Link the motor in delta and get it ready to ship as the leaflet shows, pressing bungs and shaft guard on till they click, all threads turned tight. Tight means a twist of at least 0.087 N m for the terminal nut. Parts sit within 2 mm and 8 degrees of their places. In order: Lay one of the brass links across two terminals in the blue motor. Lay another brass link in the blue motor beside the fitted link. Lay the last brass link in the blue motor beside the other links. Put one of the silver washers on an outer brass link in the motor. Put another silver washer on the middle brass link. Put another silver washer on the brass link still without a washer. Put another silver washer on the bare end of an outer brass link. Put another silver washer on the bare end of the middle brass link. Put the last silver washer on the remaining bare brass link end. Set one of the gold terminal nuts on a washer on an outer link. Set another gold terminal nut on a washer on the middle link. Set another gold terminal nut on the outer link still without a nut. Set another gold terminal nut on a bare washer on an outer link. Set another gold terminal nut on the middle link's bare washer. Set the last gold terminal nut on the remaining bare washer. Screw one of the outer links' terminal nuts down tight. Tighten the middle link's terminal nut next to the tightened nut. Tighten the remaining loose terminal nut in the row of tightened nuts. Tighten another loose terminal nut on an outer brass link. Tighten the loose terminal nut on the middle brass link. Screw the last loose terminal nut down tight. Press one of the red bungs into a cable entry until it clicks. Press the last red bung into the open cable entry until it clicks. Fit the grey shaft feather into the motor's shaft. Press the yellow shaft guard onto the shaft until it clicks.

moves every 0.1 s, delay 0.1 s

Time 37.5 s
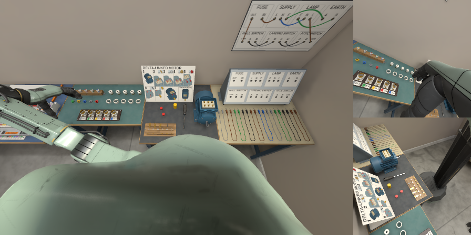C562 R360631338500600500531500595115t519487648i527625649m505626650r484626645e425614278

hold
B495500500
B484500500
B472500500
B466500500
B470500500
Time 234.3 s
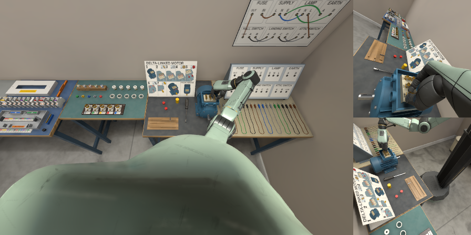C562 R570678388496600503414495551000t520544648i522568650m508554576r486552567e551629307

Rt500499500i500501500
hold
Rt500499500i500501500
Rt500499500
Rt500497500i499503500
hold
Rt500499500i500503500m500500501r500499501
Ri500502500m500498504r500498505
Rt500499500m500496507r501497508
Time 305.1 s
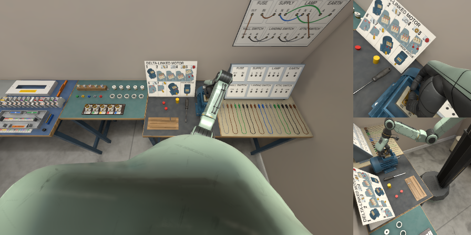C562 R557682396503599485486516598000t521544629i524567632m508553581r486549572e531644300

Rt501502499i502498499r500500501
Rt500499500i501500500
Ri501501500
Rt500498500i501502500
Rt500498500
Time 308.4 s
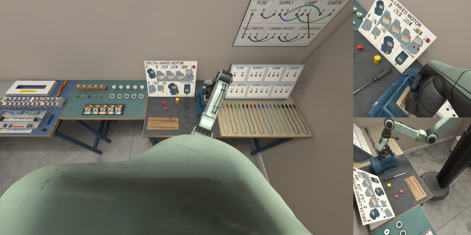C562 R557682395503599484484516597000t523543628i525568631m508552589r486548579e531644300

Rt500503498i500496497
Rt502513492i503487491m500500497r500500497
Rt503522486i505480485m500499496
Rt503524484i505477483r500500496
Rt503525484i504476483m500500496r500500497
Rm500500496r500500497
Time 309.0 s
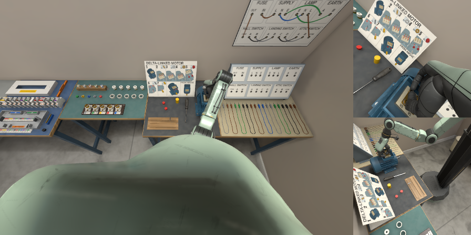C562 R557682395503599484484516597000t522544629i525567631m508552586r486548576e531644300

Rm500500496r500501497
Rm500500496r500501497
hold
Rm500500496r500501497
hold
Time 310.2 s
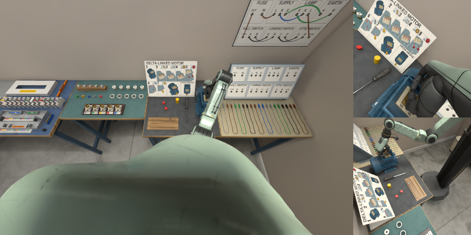C562 R557682395503599484484516597000t522544629i525567631m508554575r486552567e531644300

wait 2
R500500499500505500500
R500500499500511500500
R500500499500514500500
R500500499500514500500
R500500499500513500500
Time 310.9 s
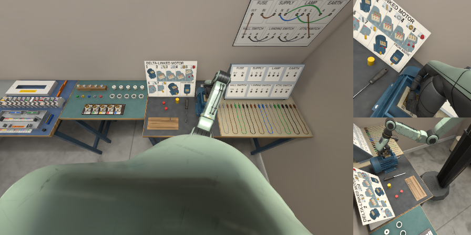C562 R557681395500599484500516599000t522544629i525567631m508554575r486552567e529645299

R500500499500514500500
R500500499500514500500
R500500499500514500500
R500500499500514500500
R500500499500513499500
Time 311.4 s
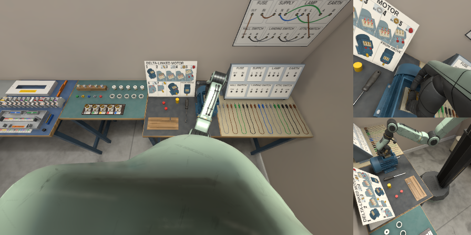C562 R557682395496599485526516595000t522544629i525567631m508554575r486552567e527647298

R500500499500513499500
R500500499500514500500
R500500499500514500500
R500501499500514500500
R500501499500514500500
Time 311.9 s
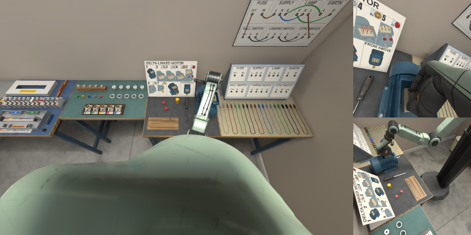C562 R557681395492599487549515586000t520544629i525567632m508554575r486552567e524647297

R500501499500514500500
R500501499499514500500
R500501499499514500500
R500501498500513500500t508526482
R500501499500512500500
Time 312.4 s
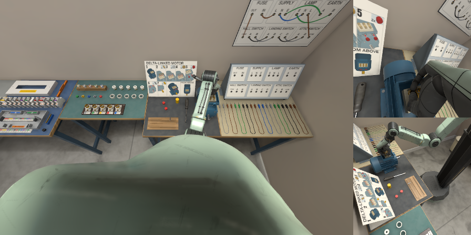C562 R557681395489599489570516570000t519544630i525567632m508554575r486552567e522647298

R499501499499508500500
hold
R499501500
hold
Rt506520487i504481488
Rt502507496i501493496
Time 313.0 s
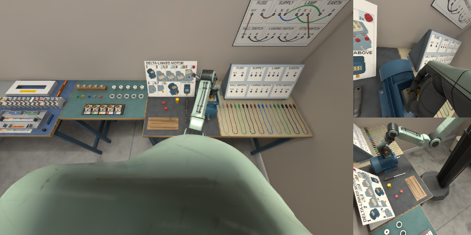C562 R557681395488599490576516562000t520543630i525567631m508554575r486552567e521647299

Rt500499500i501500500
Ri500501500
Rt500499500
Rt500498500i500502500
Rt500496500i500504500
Rt501496500i499507500m500499504r500499503
Ri499504500m500499507r500499506
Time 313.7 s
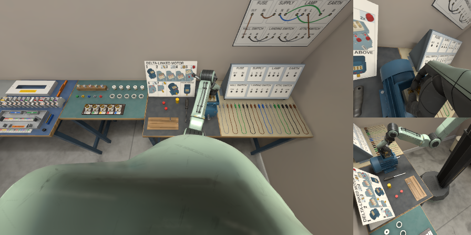C562 R556682395488599490576516563002t520540630i525570631m508554576r486552567e521647299

Rt502500499m500501508r500499506
Rm500500507r500499507
Rm500500507r500499506
Rr500498505
hold
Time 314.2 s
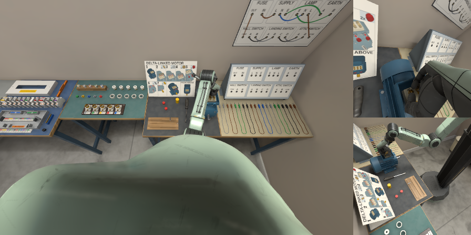C562 R556682395488599490576516563004t522539629i524573631m508553587r486549578e521647299

Rm500500501
R500499500
R500494500501499500500
R501490500501497500500
R502492500501491499500i500499499
R502496500501486500500
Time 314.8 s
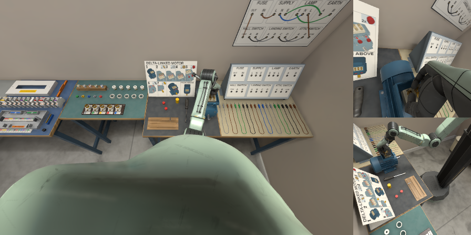C562 R557679395488599490575515564004t522539629i524573631m508553589r486548579e521647299

R502499500501483500500
R503499501502481500500
R503500501502481500500
R502500500502482500500
R502500500502482500500
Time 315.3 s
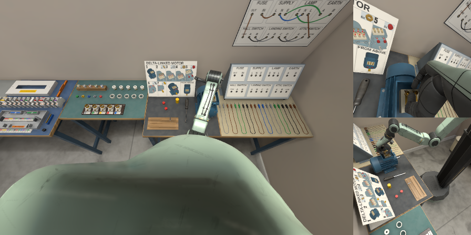C562 R558678395492599490550513585004t522539629i524573630m508553589r486548579e524648297

R503500501501481500500
R503500501501481500500
R503500500502482500500
R503500500502482500500
R502500500502482501500
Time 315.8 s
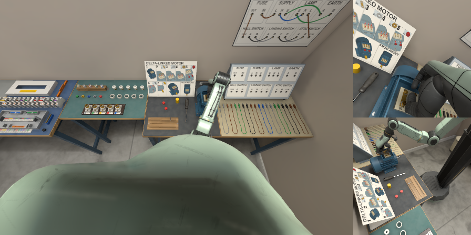C562 R560678395497599490517510598004t522539629i524573630m508553589r486548579e528647296

R503500500502482500500
R503500500502481500500
R503500500501481500500
R503499501501482500500
R503500500502482500500
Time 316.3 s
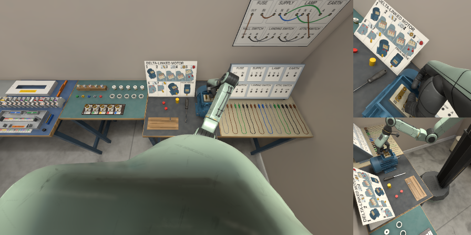C562 R561678395500600493481507598004t522539629i524573630m508553589r486548579e534644298

R503500500502482500500
R503500500501481500500
R503500500501482500500
R502501500501485501500
R502503500501489501500
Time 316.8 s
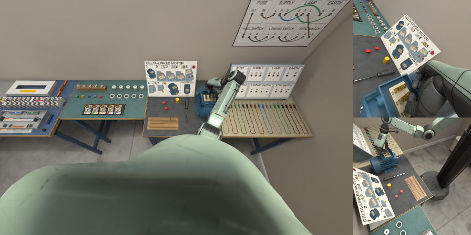C562 R563678396502600496448505585004t522539629i524573630m508553589r486548579e539639302

R501505500501494500500
R500507500
R499505500500499500500
hold
hold
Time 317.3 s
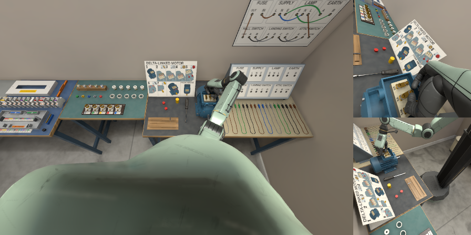C562 R563681396502600497439503579004t522539629i524573630m508553589r486548579e541637304

hold
R500500500t500503500i500497500
Rt500505500i500495500
hold
Rt501500500i500495500
Rt501498500i501495500
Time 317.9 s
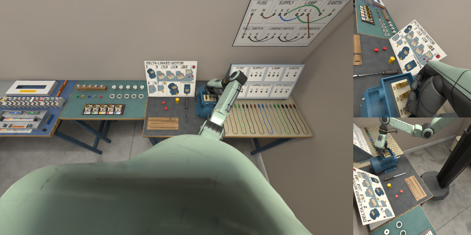C562 R563681396502600497439503579000t522543629i524568631m508553589r486548579e541637304

Rt500500499i500499499
Rt500504498i500498498m500500498r500501498
Rm500500496r500500496
Rt501505499
Rt500502500m500500496r500500497
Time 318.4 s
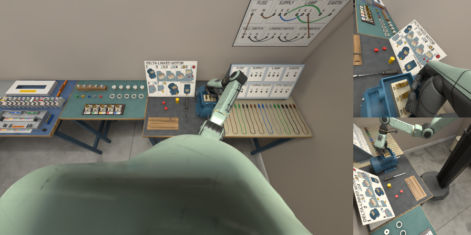C562 R563681396502600497439503579000t522543628i525567630m508553586r486548576e541637304

Rm500500496r500501497
hold
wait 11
Rt500501499i500499499m500500502r500500501
Rt500496500i501504500m500500503r500500503
Rt498495500m500500504r500500504
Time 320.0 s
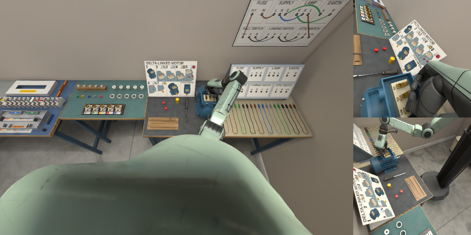C562 R563681396502600497439503579000t522543628i525568630m508553582r486549573e541637304

Rt495497500i505503500m500500503
Rt491502500i508499500m500500503r500500503
Rt490505500i509496500
Rt493506500i505495500m500501502r500500502
Rt499505500i501494500m500501502
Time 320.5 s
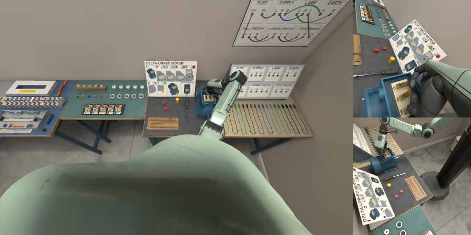C562 R563681396502600497439503579000t513542628i533570630m508553587r486549578e541637304

Rt502506499i497494499r500500501
Rt505506499i496494498r500500501
Rt505504500m500500501
Rt505502500i497497499r500500501
Ri497498498
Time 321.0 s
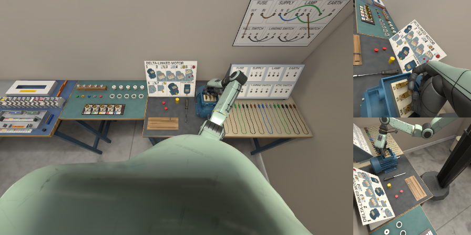C562 R563681396502600497439503579000t513548628i532563630m508554589r486549580e541637304

Rt506501499i496498498r500500501
Rt507501498
Rt508502498i496498497m500500501
Rt508503498
Rt507503498i497497498
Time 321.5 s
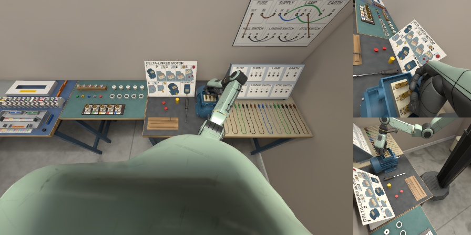C562 R563681396502600497439503579000t517545629i528566631m508553590r486549581e541637304

Rt506504498
Rt503498500i499501499
Rt502495500i500504499
Rt501494500i500505499
Rt497496500i503504500
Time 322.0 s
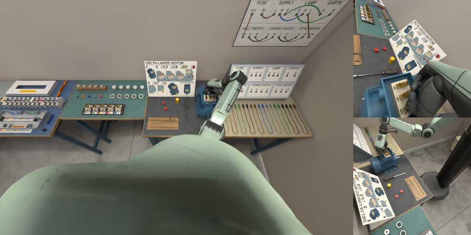C562 R563681396502600497439503579000t523543628i524568630m508553591r486549581e541637304

Rt492500500i507500500
Rt489504500i510496500
Rt490506500i508494500
Rt495506500i503494500
R500500500t500506500i498495500
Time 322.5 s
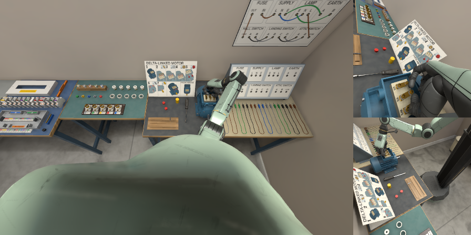C562 R563681396502600497439503579000t513543628i534568630m508553591r486549581e541637304

Rt504506499i496494498
Rt505504499i496495498
Rt505503499
Rt505502499i497498498
Rt506501499i497498498
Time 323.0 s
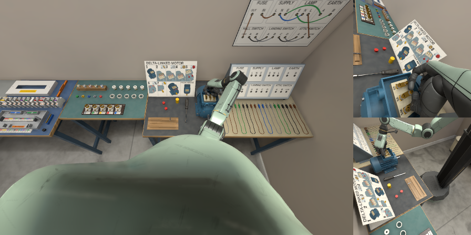C562 R563681396502600497439503579000t513548628i532563631m508553591r486549581e541637304

Rt507501499i497498498
Rt507502499i496498498
Rt507503498i496498498
Rt507503498
Ri498497498
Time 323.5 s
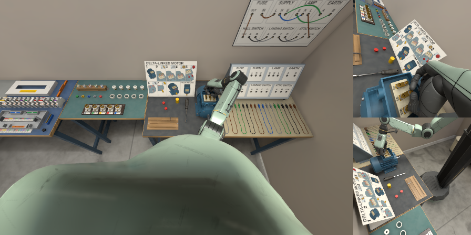C562 R563681396502600497439503579000t518545629i527567631m508553591r486549581e541637304

Rt504499500i499501499
Rt502496500i499503499
Rt501494500i499505499
Rt498495500i501504500
Rt493499500i505501500
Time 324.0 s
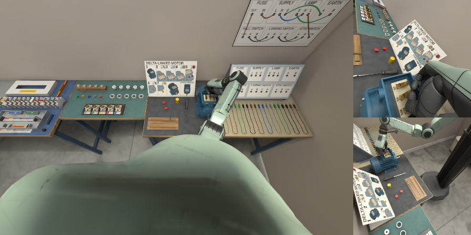C562 R563681396502600497439503579001t523541628i524570630m508553591r486549581e541637304

Rt490503500i509497500
Rt489506500i509495500
Rt494506500i506495500
Rt499506500i501494499
Rt503506500i497494499
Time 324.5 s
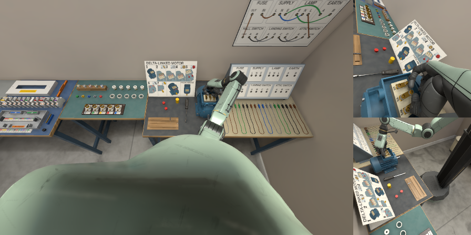C562 R563681396502600497439503579000t512545628i534567630m508553591r486549581e541637304

Rt505506499i495494498
Rt505503499
Rt505502499i497497498
Rt506502499i497497498
Rt507502498i497497498
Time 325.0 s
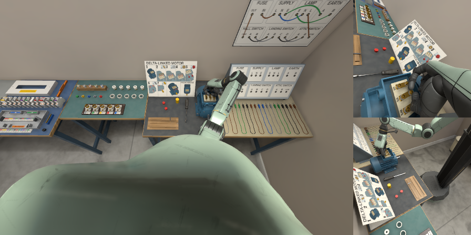C562 R563681396502600498439503579000t513547629i532564631m508553591r486549581e541637304

Rt507502498i496497498
Rt507503497i496497497
Rt506503497i496497497
Rt506504498
hold
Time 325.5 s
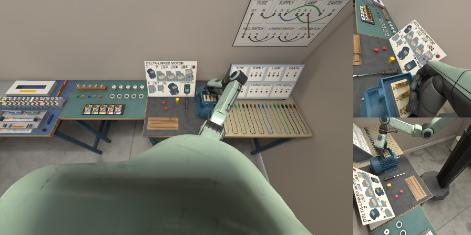C562 R564681396502600497439503579000t519544629i526567631m508553591r486549581e541637304

Rt503498500i500502500
Rt501495500i499505500
Ri500505500
Rt495497500i503503500
Rt491501500i508499500
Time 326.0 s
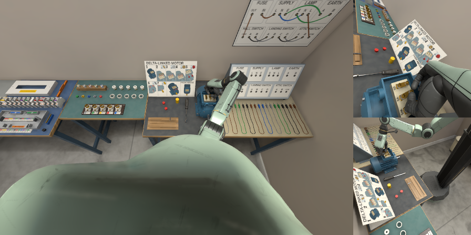C562 R563681396502600497439503579003t522540629i524571630m508553591r486549581e541637304

Rt489505500i510496500
Rt492506500i507495500
R500500500t497506500i502494500
Rt502506499i498494499
Rt505506499i496494498
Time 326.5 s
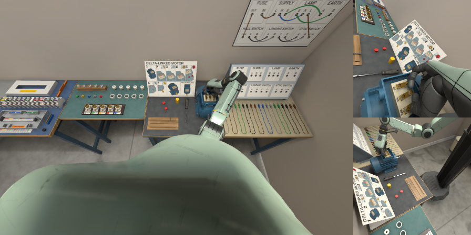C562 R563681396502600498439503579000t511545628i535566630m508553591r486549581e541637304

Rt505504499
Ri497497499
Rt505502499i497497498
Rt506502498i496497498
Rt507502498i496498498
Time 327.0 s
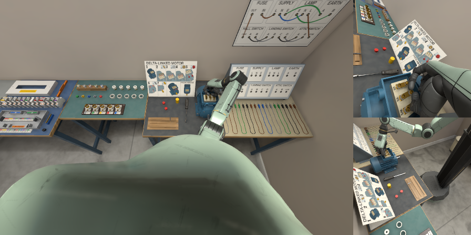C562 R563681396502600497439503579000t513547629i532565631m508553591r486549581e541637304

Rt507503497i496497497
Rt507503497i497497497
Rt507504498i498497498
hold
Rt503499500i499501500
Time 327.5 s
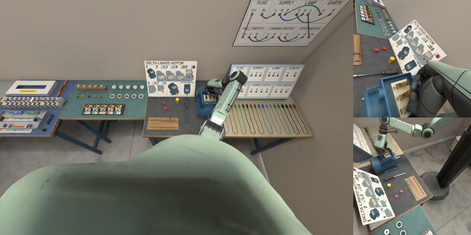C562 R564681396502600497439503579000t520544628i526567631m508553591r486549581e541637304

Rt502496500i499504500
Rt501495500i499505500
Rt497496500i501504500
Rt492500500i506501500
Rt489504500i510497500
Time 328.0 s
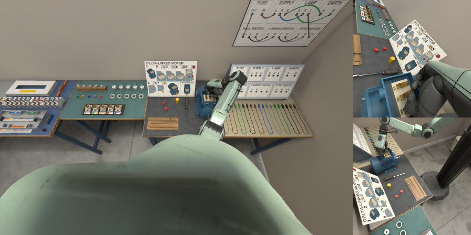C562 R563681396502600497439503579004t522539628i525572631m508553591r486549581e541637304

Rt490506500i509495500
Rt495506500i504494500
Rt499505499i499494499
Rt503506499i496494498
Rt505505499i496494498
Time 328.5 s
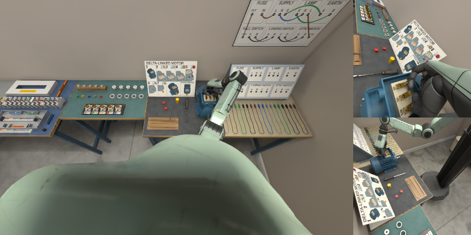C562 R563681396502600498439503579000t511546628i534565630m508553591r486549581e541637304

Rt505503500i497497499
Rt505502499
Rt506502499i497498498
Rt507502498i497498498
Rt507502498i496498498
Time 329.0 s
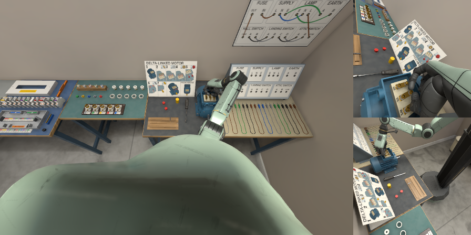C562 R563681396502600498439503579000t514546629i531565631m508553591r486549581e541637304

Rt507503497i496497497
Rt507503497
Ri498497498
Rt505504498
Rt502498500i499503500
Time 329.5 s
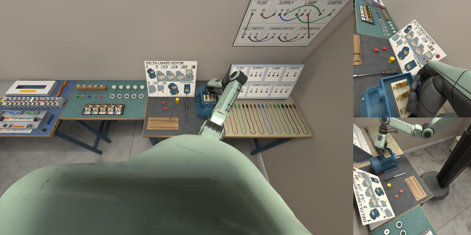C562 R564681396502600497439503579000t521544628i525567631m508553591r486549581e541637304

Rt501495500i499505500
Rt499495500i500505500
Rt494497500i504502500
Rt491502500i509498500
Rt489505500i510495500
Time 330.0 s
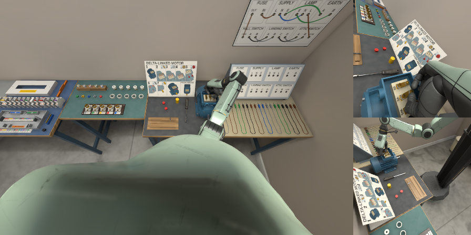C562 R563681396502600497439503579004t521539628i525572631m508553591r486549581e541637304

Rt493506500i506495500
Rt498506500i501495499
Rt502506500i497494499
Rt505506499i496494498
Rt505503499i497496499
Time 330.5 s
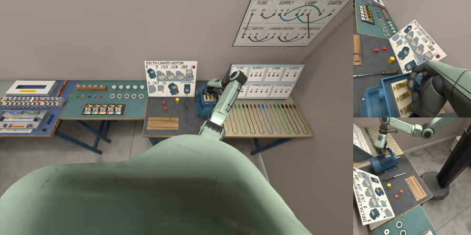C562 R563681396502600497439503579000t512547628i534564630m508553591r486549581e541637304

Ri497497499
Rt505502498i497497498
Rt506502498i496498498
Rt507503498i496498498
Rt507503498i496498498
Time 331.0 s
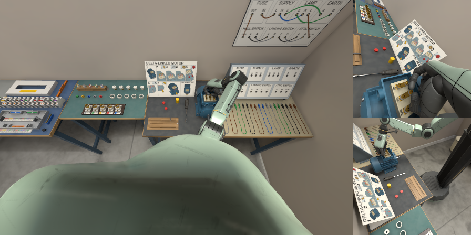C562 R563681396502600497439503579000t515545629i530565631m508553591r486549581e541637304

Rt507503498i497497498
hold
Rt505504498
Rt502499500i499502500
Rt502496500i499505500
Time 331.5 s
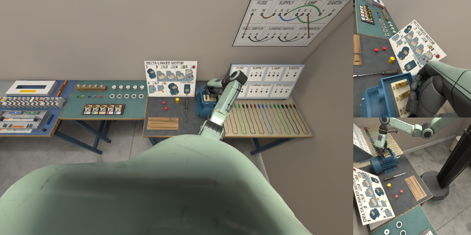C562 R564681396502600497439503579000t521544629i525567631m508553591r486549581e541637304

Rt501495500i499505500
Rt497496500i502503500
Rt492500500i507500500
Rt489504500i510496500
R500500500t490506500i508495500
